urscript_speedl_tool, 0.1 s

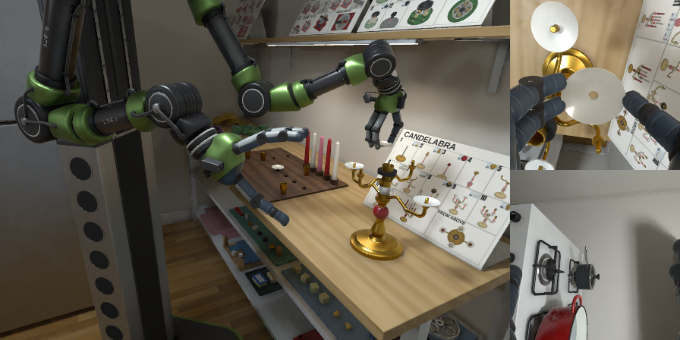R 52 193 470, 90 14 -42, 13 -99 -6, 126, tips 0 -75 146, 12 74 147, -12 74 147. L 370 254 897, -2 100 1, 87 1 50, 49, tips 0 33 145, 12 -32 147, -12 -33 146. Base. Camera 535, 0 36 93, 100 0 0

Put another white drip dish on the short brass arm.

speedl(in_tool([-0.004, -0.001, 0.000, 0.00, 0.00, 0.00]), a=5) # right
rq_move(0) # right
set_thumb([0.000, 0.000, 0.000]) # right
set_index([0.000, 0.000, 0.000]) # right
set_middle([0.000, 0.000, 0.000]) # right
speedl(in_tool([-0.224, 0.006, 0.003, 0.03, -0.01, 0.16]), a=5) # left
rq_move(187) # left
set_thumb([0.000, 0.000, 0.000]) # left
set_index([0.000, 0.000, 0.000]) # left
set_middle([0.000, 0.000, 0.000]) # left
set_base([0.000, 0.000, 0.00])
